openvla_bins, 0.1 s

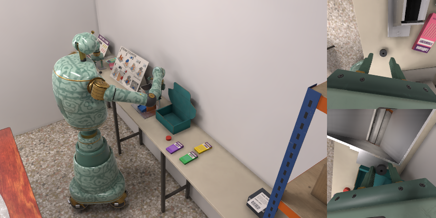R -35 -91 2175, -1 81 59, 35 -55 75, 37. L -605 -398 2704, 1 81 59, 95 -19 24, 47. Base. Camera 1344, 0 -81 -59

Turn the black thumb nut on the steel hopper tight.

128 128 128 128 128 128 86 128 128 128 128 128 128 109 128 128 128
